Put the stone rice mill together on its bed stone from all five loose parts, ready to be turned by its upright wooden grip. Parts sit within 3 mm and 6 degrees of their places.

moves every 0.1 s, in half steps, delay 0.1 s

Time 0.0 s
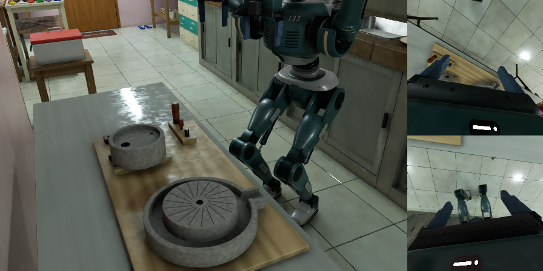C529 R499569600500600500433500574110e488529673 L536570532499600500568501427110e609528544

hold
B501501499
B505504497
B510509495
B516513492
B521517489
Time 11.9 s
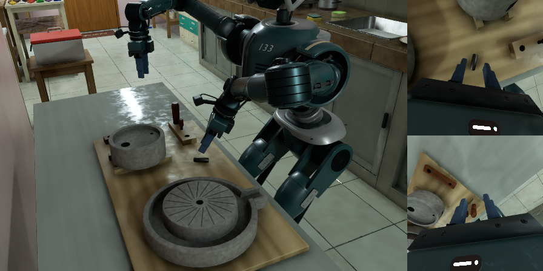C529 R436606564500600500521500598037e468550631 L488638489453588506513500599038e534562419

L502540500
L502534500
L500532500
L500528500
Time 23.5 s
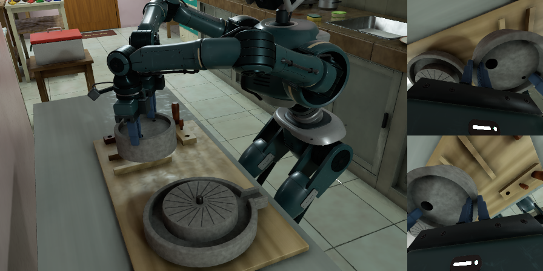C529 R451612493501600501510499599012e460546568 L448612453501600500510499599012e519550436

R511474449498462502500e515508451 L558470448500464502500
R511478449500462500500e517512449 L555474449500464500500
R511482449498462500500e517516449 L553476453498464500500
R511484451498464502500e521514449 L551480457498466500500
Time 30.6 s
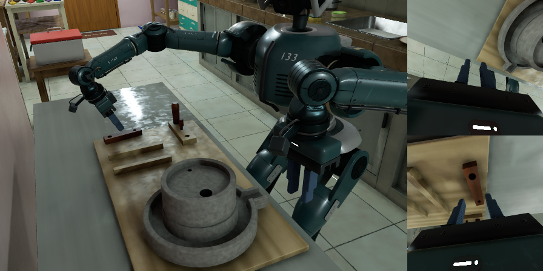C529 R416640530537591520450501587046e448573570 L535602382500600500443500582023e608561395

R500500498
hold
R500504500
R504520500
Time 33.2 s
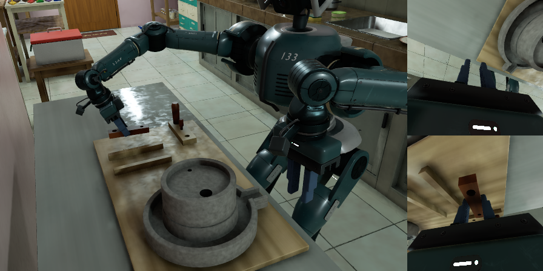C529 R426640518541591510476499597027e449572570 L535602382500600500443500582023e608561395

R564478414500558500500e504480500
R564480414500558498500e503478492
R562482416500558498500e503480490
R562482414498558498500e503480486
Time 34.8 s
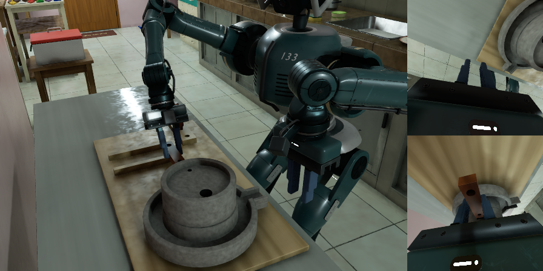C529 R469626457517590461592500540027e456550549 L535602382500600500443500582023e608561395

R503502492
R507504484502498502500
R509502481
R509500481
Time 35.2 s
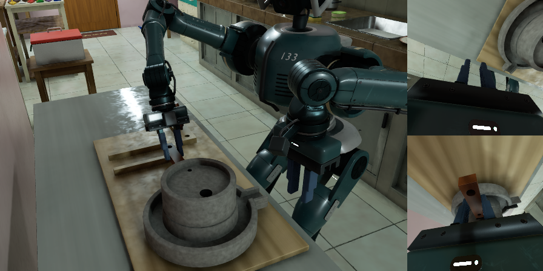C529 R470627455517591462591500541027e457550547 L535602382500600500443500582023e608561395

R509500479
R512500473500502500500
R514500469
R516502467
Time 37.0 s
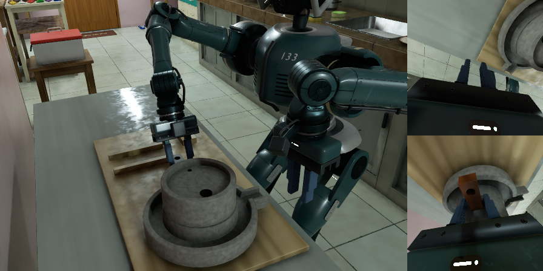C529 R476627441516591462592500539038e461551533 L535602382500600500443500582023e608561395

R499456508e505476516
R496460532e502470532
R494478558504500500497
R493494582510500503497
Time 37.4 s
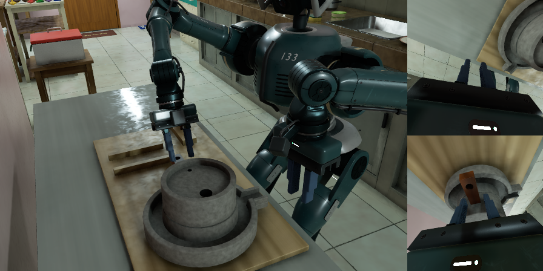C529 R476620446516591462592500539038e461547536 L536602382500600500443500582023e608561395

R494504598514500507500
R493512606516500507500
R491514610516498505500
R491516612516498505500e503482574
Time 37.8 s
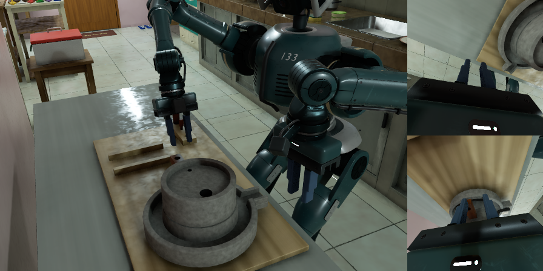C529 R474621467512595471592500539035e460542551 L535602382500600500443500582023e608561395

R493516610514500507500e505486574
R493514610514500505500e495510584
R491514610514500505500e484538593
R491516610514500505500e486554597
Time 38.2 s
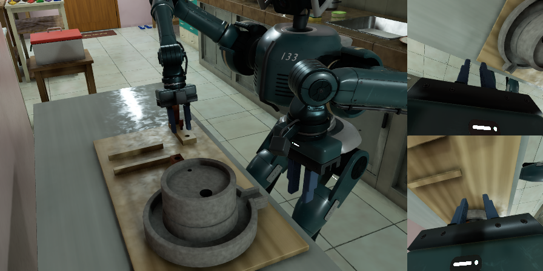C529 R473624491509598480592500540035e460540568 L535602382500600500443500582023e608561395

R493516610516500507500e492560598
R491514610516498507500e504558596
R489514610514498505500e514562597
R491514608514500505500e524560598
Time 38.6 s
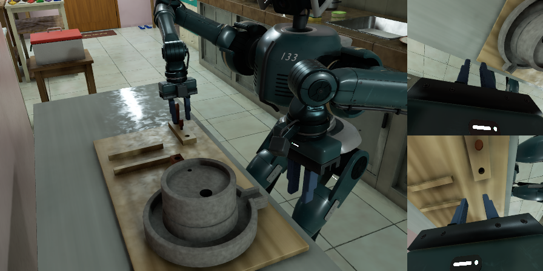C529 R471627515504599490592500540035e459553590 L535602382500600500443500582023e608561395

R491514602514500507500e528566588
R493512582512500505500
R494508558510500503500
R496504532
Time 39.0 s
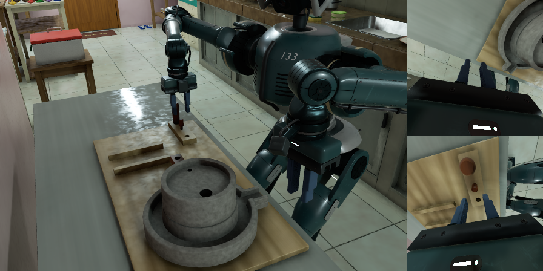C529 R470630534501600498592500540035e465566609 L535602383500600500443500582023e608560395

hold
hold
hold
R498514496
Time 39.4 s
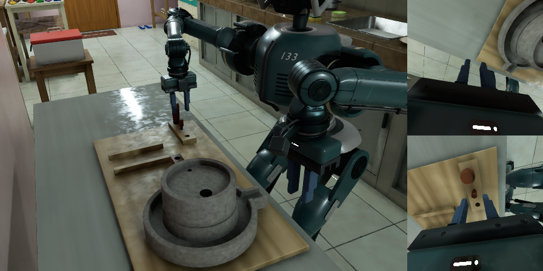C529 R469630537501600500592500540035e466568612 L535602382500600500443500582023e608561395

R498530494
R498536494e490516493
R498534496e492518497
R500530498
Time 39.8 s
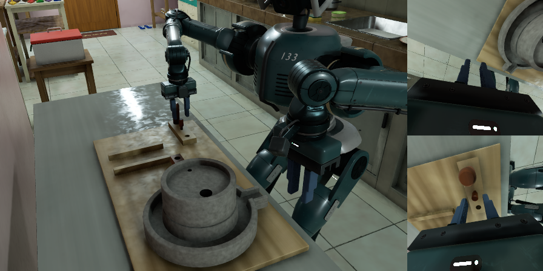C529 R469636536501600500591499540035e465570610 L535602382500600500443500582023e608561395

R500526500
R500516500
hold
hold
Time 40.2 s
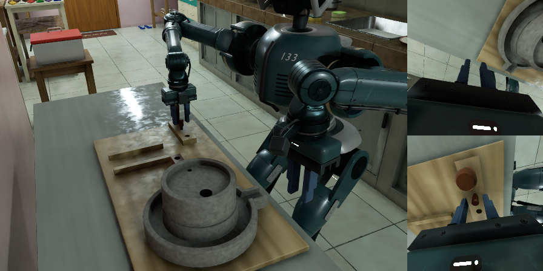C529 R469641536501600500592500540035e464572609 L535602382500600500443500582023e608561395

R500500500500500500465
hold
hold
hold
hold
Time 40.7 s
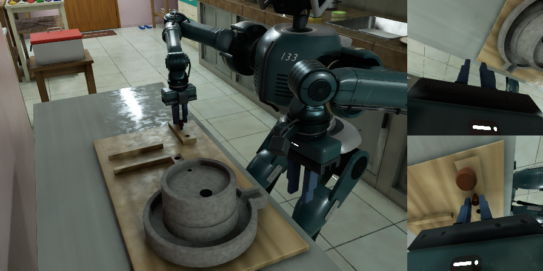C529 R469641536501600500592500540015e464572609 L535602382500600500443500582023e608561395

hold
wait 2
R500476500
R500454496
R503450478
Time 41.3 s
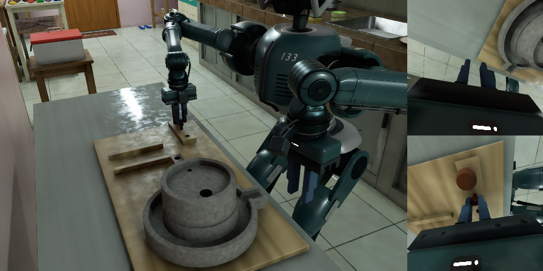C529 R469639536501600500592500540014e464571610 L535602382500600500443500582023e608561395

R505458458
R508462436
R509464422e468444414
R512466411
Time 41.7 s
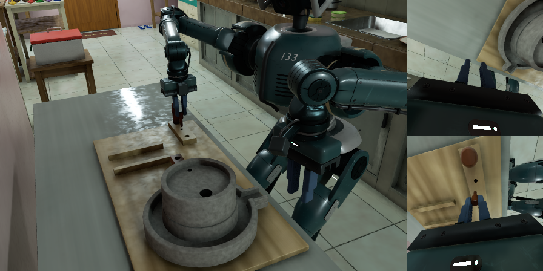C529 R470629527500600500592500540014e460564601 L535602382500600500443500582023e608561395

R512466403
R513468399
R511470398
R511470398e501468398
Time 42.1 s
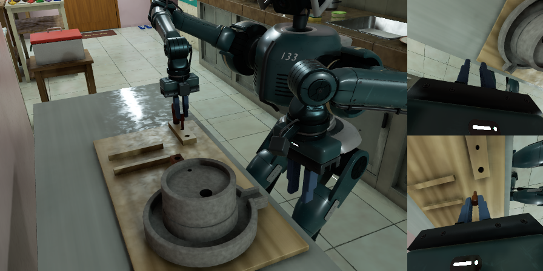C529 R472621507500600500592499540014e455554578 L535602382500600500443500582023e608561395

R512468401
R512468401
R510470400
R511468398
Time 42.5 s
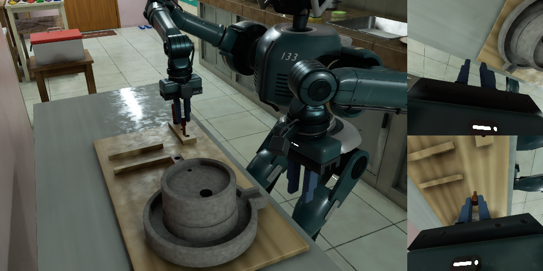C529 R475614485500600500592500540014e456548556 L535602382500600500443500582023e608561395

R512468401
R513468399
R511470398
R511470398e550498409
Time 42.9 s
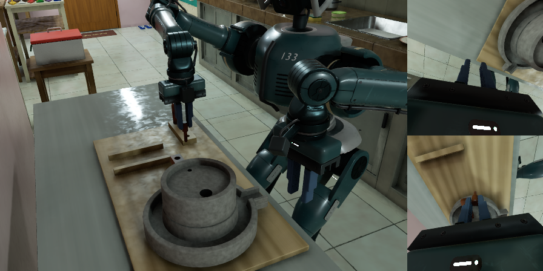C529 R477607463501600500592499540014e462547536 L535602382500600500443500582023e608561395

R510470400
R510474400
R508484406
R507500428
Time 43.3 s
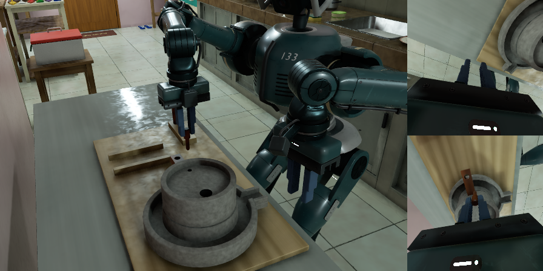C529 R480601441501600500592499540014e474549516 L535602382500600500443500582023e608561395

R503510452
R500510476
hold
hold
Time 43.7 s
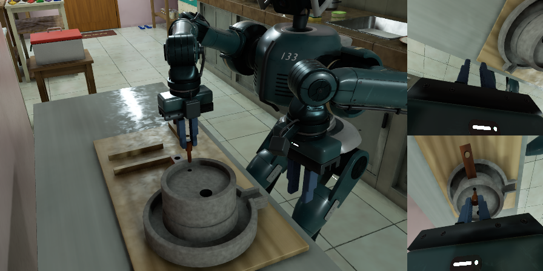C529 R481602430500600500592500540014e483554504 L535602382500600500443500582023e608561395

hold
R498516500
R498528500
R498530502
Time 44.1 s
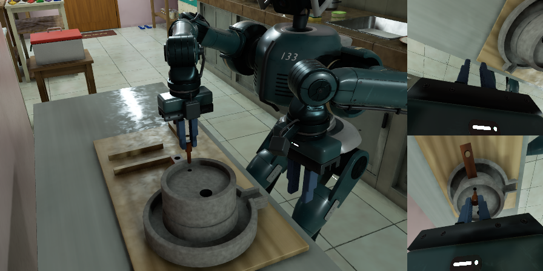C529 R481603430500600500592500540014e483554505 L535602382500600500443500582023e608561395

R498524502
R500524500
R500524500
R500526500
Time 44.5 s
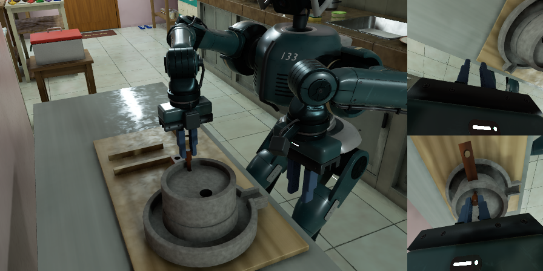C529 R481609430500600500592500540014e481556505 L535602382500600500443500582023e608561395

R500528500
R500532500
R500532500
R500532500
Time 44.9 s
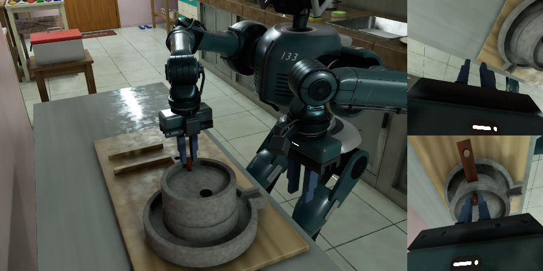C529 R481613430500600499592500540014e480558505 L536602383500600500443500582023e608561395

R500530500
R500522500
R500516500
hold
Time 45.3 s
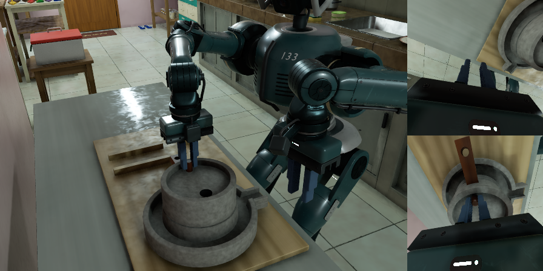C529 R481616430500600499592500540014e479559505 L536602383500600500443500582023e608561395

hold
R500510500
R498504500502500500511
R498502500
R500498500
hold
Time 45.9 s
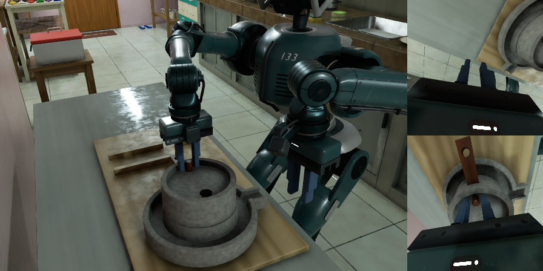C529 R480617430500600500592500540025e479560505 L535602382500600500443500582023e608561395

hold
hold
R500476506
R497456514500500500522
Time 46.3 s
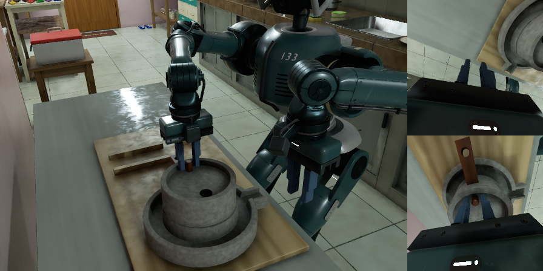C529 R481616430500600500592500540025e479559505 L535602382500600500443500582023e608561395

R494462536500504500500
R492482560500506500500
R487494583500510500500e447462579
R486500599500514500500
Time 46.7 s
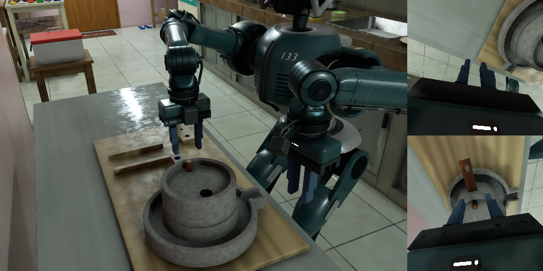C529 R479609439500600500593500537047e474553512 L535602382500600500443500582023e608561395

R485506607500516500500
R483512609502516498500
R483512609502514498500
R485510607502514500500
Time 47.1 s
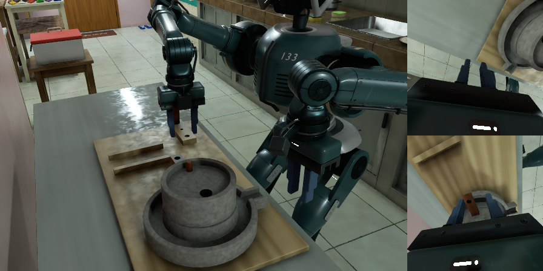C529 R476611463500600500596500526047e463547533 L535602382500600500443500582023e608561395

R485512607502514500500
R483512609502514500500e483496605
R483512609500514500500e491498608
R483510609500514500500
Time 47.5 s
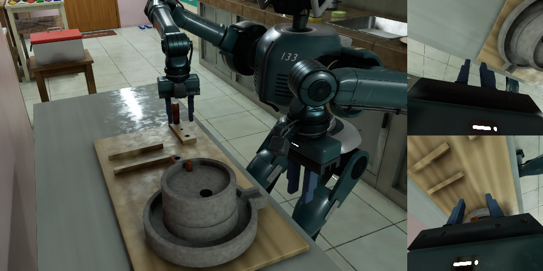C529 R473613486499600499599501516047e457546555 L535602382500600500443500582023e608561395

R483510607502514498500
R483512607502514498500
R483512607502514500500
R483512607502514500500e525534614
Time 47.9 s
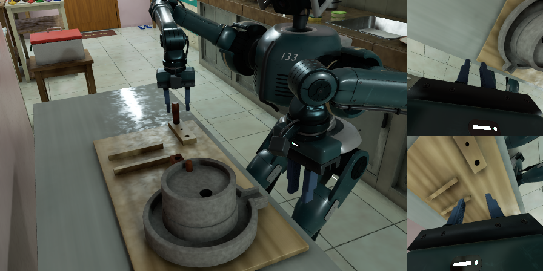C529 R469615509500600499600500506047e457550580 L535602382500600500443500582023e608561395

R483510609502514500500
R483510609502512500500
R481510605502512500500
R484510599502512500500
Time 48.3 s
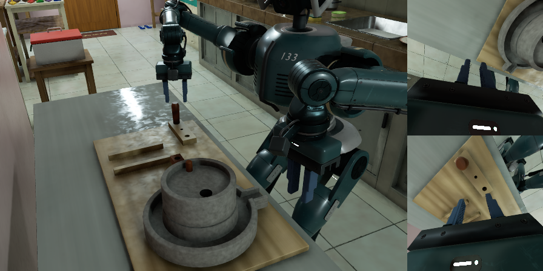C529 R466618533500600499600500496047e464560605 L535602382500600500443500582023e608561395

R487508579502510500500
R490506557502508500500
R492502532
hold
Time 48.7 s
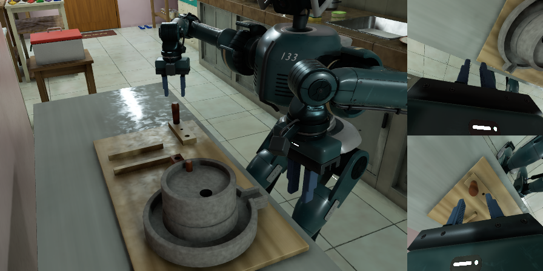C529 R464619548500600499599499489047e474575621 L535602382500600500443500582023e608561395

hold
hold
R500524500
R500548498
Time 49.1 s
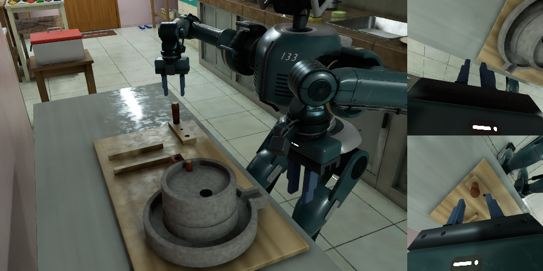C529 R464620549500600500599500489047e475576622 L535602382500600500443500582023e608561395

R498562500
R498566500
R500570500
R500568498
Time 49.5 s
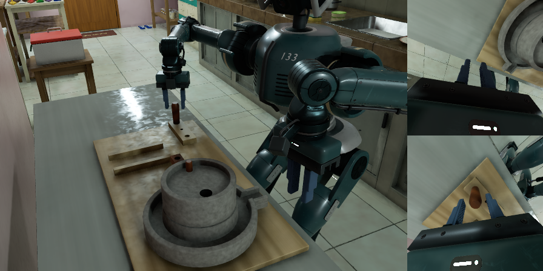C529 R464634549500600500599500489047e475579622 L535602382500600500443500582023e608561395

R500558500
R500544500
R500524500
hold
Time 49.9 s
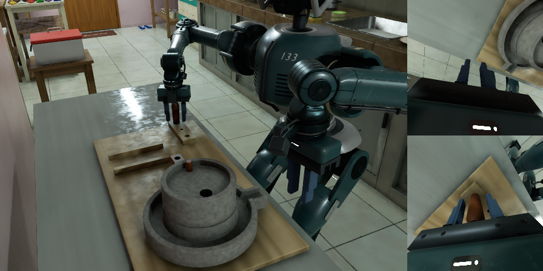C529 R464645549500600500599500489047e475580622 L535602382500600500443500582023e608561395

hold
R500500500500500500460
R500500500500500500460
R500500500500500500460
R500500500500500500462
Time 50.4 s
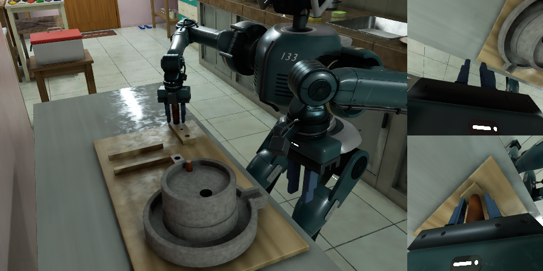C529 R464646549500600500599500489038e475581622 L535602382500600500443500582023e608561395

hold
hold
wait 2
R500476500
R500454496
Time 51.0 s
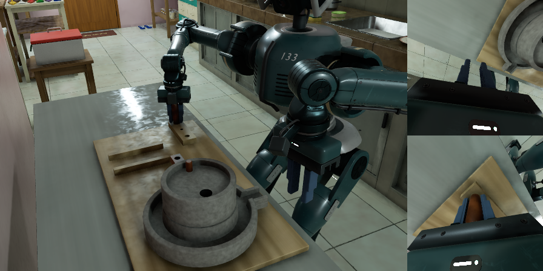C529 R464646549500600500599500489026e475581622 L535602382500600500443500582023e608561395

R503450478
R505458456
R504464434
R505468418
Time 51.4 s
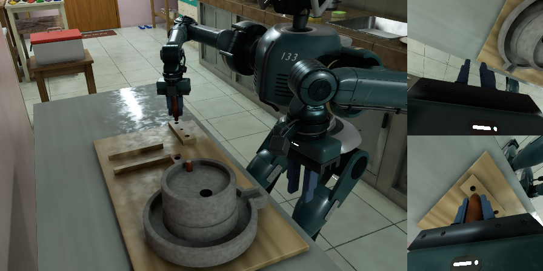C529 R464636544500600500599500489026e471576618 L535602382500600500443500582023e608561395

R508470408498500500500
R510472402
R511472398
R509472396
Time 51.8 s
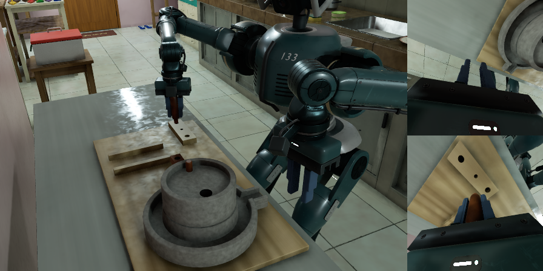C529 R466629524500600500599500489026e459564598 L535602382500600500443500582023e608561395

R509474398
R509474398e487468397
R509474398498500500500e494470399
R509472398e500476402
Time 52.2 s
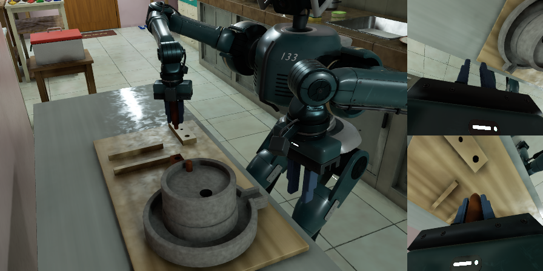C529 R468623502500600500599500489026e453556575 L535602382500600500443500582023e608561395

R509472398498500500500e506484404
R509474398e512488407
R507474396498500500500e518490407
R509474398
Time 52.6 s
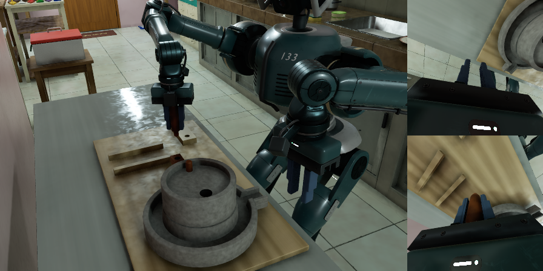C529 R469617480500600499599500489026e454552553 L535602382500600500443500582023e608561395

R508474400498500500500
R508476408
R505480426
R503486448
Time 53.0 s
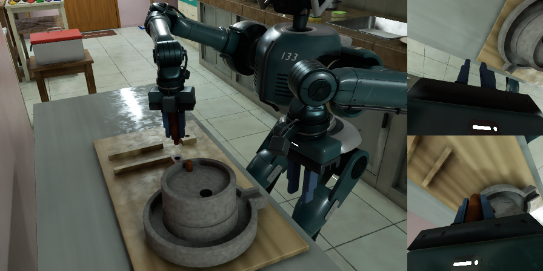C529 R471612458501600499599499489026e460552533 L535602382500600500443500582023e608561395

R502492474
R501498492
hold
hold
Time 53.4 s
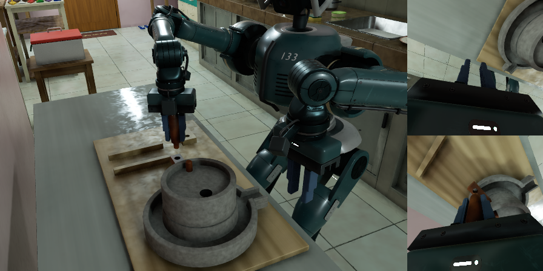C529 R472610451500600498599499489026e464552526 L535602382500600500443500582023e608561395

hold
R500516498
R500532498
R500534498
R500524498
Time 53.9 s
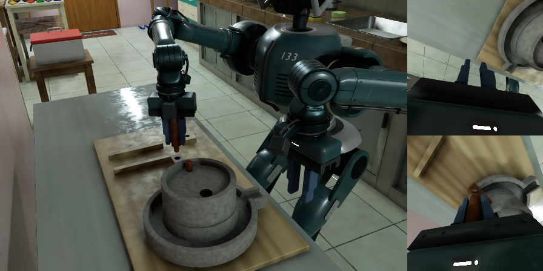C529 R472613451501600498599499489026e463554526 L535602382500600500443500582023e608561395

R500520498
R500518500
R500518500
R500520500
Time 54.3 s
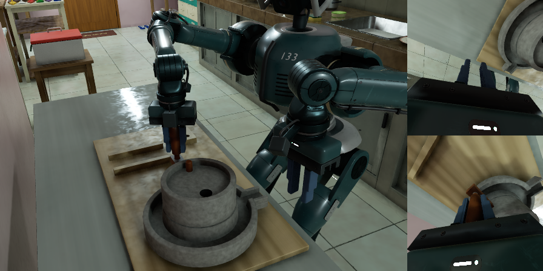C529 R472618450500600498599499489026e462556525 L535602382500600500443500582023e608561395

R500520500
R500518500
hold
hold
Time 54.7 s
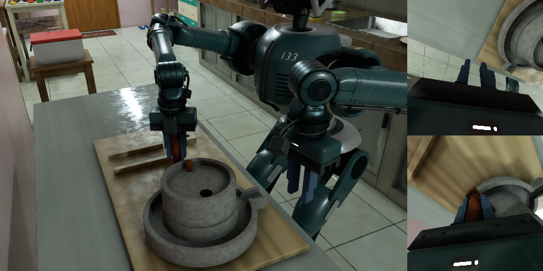C529 R472622450500600498599500489026e462558525 L535602382500600500443500582023e608561395

R500504500500500500500
hold
hold
R500502500
R500500500500500500511
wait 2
